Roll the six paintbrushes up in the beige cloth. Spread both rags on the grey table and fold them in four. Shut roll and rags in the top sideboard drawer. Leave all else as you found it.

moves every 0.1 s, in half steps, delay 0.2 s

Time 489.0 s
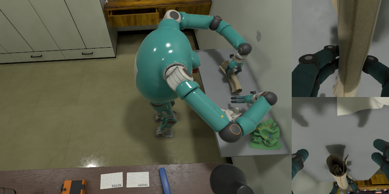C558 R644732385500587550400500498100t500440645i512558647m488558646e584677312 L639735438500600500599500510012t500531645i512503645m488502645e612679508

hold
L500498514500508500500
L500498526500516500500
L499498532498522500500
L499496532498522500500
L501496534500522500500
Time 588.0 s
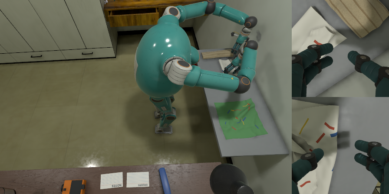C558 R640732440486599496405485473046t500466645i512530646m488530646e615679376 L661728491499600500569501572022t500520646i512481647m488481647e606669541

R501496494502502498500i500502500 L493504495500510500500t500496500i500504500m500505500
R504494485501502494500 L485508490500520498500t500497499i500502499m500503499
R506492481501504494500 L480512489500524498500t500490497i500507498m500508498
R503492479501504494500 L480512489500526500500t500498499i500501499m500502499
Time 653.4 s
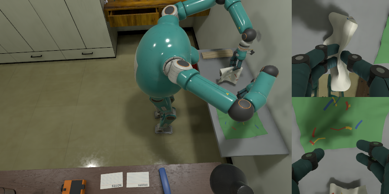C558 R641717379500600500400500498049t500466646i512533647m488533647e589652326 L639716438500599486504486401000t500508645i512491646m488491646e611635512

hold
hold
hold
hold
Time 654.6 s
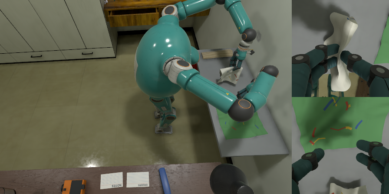C558 R641717379500600500400500498049t500466646i512533647m488533647e589652326 L639716438500599486504486401000t500508645i512491646m488491646e611635512

L501510504496500499500
L501512506496500499500
L501512508496500499500
L501512510494500499500
L499510510494500501500
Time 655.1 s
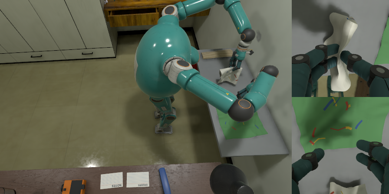C558 R641717379500600500400500498049t500466646i512533647m488533647e589652326 L639718438501599484503484401000t500508645i512491646m488491646e611636513

L500508512494500501500
L500508514494500499500
L500508516494500499500
L500508516494500501500
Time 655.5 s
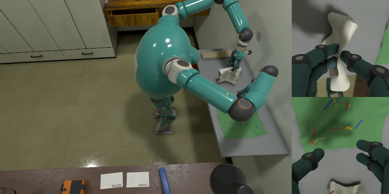C558 R641717379500600500400500498049t500466646i512533647m488533647e589652326 L639720441501598480503480402000t500508645i512491646m488491646e611638518

L500508516494500501500
L500510516494500501500
L500510516494500499500
L500512516494500499500
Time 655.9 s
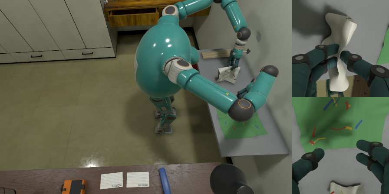C558 R641717379500600500400500498049t500466646i512533647m488533647e589652326 L639722444501597475503475403000t500508645i512491646m488491646e610640523

L500512516492500499500
L500512516492500501500
L500512516492500501500
L500514516492500499500
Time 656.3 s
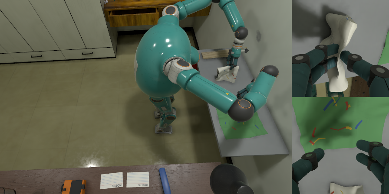C558 R641717379500600500400500498049t500466646i512533647m488533647e589652326 L639724447501595470503470405000t500508645i512491646m488491646e609642529

L500512516492500499500
L500514516492500501500
L500514516492500499500
L500514516492500499500
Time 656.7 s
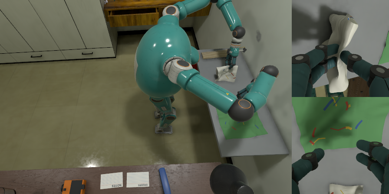C558 R641717379500600500400500498049t500466646i512533647m488533647e589652326 L639727451501593465503464407000t500508645i512491646m488491646e608645535

L500512516492500499500
L500514516492500501500
L500514516492500501500
L500514516492500499500
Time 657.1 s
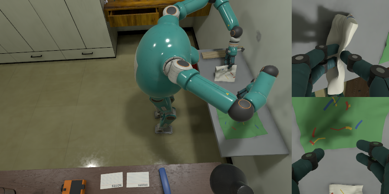C558 R641717379500600500400500498049t500466646i512533647m488533647e589652326 L639730454501591459503459409000t500508645i512491646m488491646e606649540

L500514516492500499500
L500514516492500499500
L500514514492500499500e490510517
L502514514492500499500
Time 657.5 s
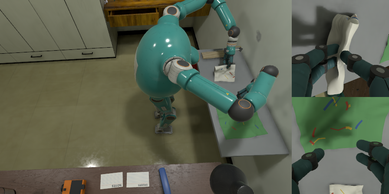C558 R641717379500600500400500498049t500466646i512533647m488533647e589652326 L639733458501588453503453412000t500508645i512491646m488491646e604652545

L502514516492500501500
L500514516492500501500
L500512514494500499500
L500512514494500499500
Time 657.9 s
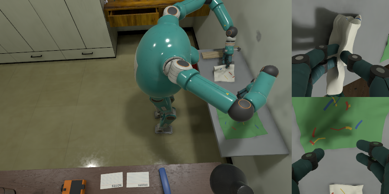C558 R641717378500600500400500498049t500466646i512533647m488533647e589652326 L639736461501585448503448415000t500508645i512491646m488491646e602656549

L500512514492500499500
L502512516492500499500
L500512516492500501500
L500510514492500501500
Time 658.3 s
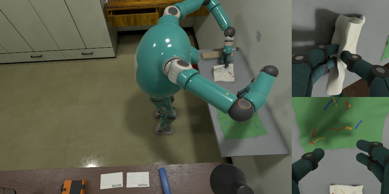C558 R641717379500600500400500498049t500466646i512533647m488533647e589652326 L639739464502582443502443418000t500508645i512491646m488491646e599660553

L500508514492500499500
L500510514492500499500
L500510514492500499500
L502510514494500499500
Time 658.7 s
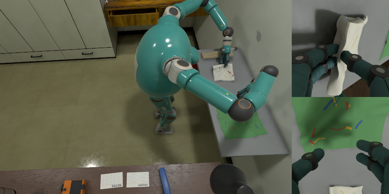C558 R641717379500600500400500498049t500466646i512533647m488533647e589652326 L639741467501579439503439421000t500508645i512491646m488491646e596664557

L502508512494500501500
L499508510494500501500
L499504506
hold
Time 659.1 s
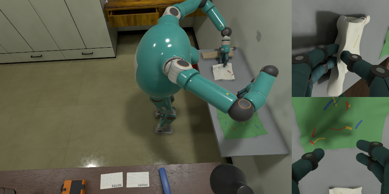C558 R641717379500600500400500498049t500466646i512533647m488533647e589652326 L639743470501576434503434425000t500508645i512491646m488491646e594668560

L500500500
hold
Lt500480489i500515493
Lt500487492i500509495m500510495
Lt500502498i500498499m500498499
Lt500512500i500490500m500490500
Lt500514501i500488501m500488501
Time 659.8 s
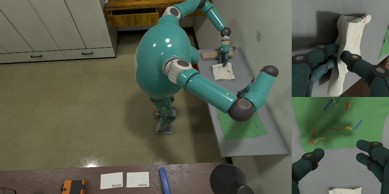C558 R641717379500600500400500498049t500466646i512533647m488533647e589652326 L639744470501574433503433426000t500508645i512491646m488491646e593669561

hold
Lt500505501i500496501m500496501
Lt500501500m500499500
hold
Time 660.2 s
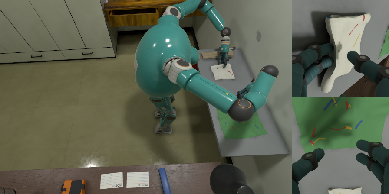C558 R641717379500600500400500498049t500466646i512533647m488533647e589652326 L639744470501574433503433426023t500521645i512481646m488481646e593669561

Lt500499500
L500498500
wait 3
L500498500
hold
hold
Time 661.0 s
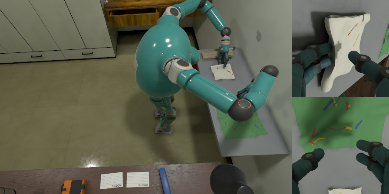C558 R641717379500600500400500498049t500466646i512533647m488533647e589652326 L639744470501574433503433426024t500521646i512480647m488480646e593669561

hold
L499500508
L500498518
L499496522502500500500
L499492520504498499500
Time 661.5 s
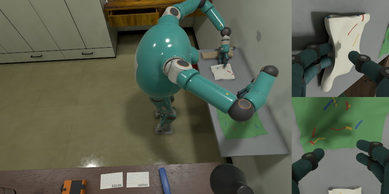C558 R641717378500600500400500498049t500466646i512533647m488533647e589652326 L639743471501575433503433426024t500521646i512480647m488480646e592669561

L500488518508498501500
L500486516510498503500
L500484514513496504500
L499480510515494506500
